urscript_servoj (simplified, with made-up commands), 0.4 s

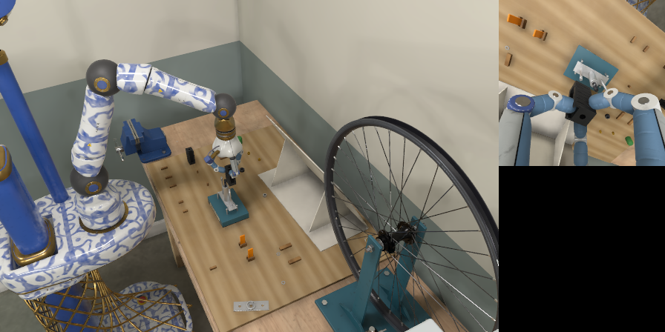R joints -3 17 -24 102 7 63 -113, 471 -121 210, 0 0 -100, 0 100 0, 22, tips 0 -16 130, 18 9 132, -19 9 132. Torso joints 582. Base. Camera 127 -1099 1140, 29 69 -66, 90 -42 -4
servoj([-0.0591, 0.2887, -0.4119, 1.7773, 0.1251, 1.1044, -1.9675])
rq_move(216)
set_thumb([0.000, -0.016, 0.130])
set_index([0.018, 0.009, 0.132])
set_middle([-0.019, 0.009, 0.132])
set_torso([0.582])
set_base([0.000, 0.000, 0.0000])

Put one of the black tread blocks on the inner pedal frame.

servoj([-0.0428, 0.2881, -0.4104, 1.7932, 0.1381, 1.0937, -1.9989])
rq_move(243)
set_thumb([0.000, -0.014, 0.129])
set_index([0.008, 0.005, 0.127])
set_middle([-0.009, 0.007, 0.127])
set_base([0.000, 0.000, 0.0001])
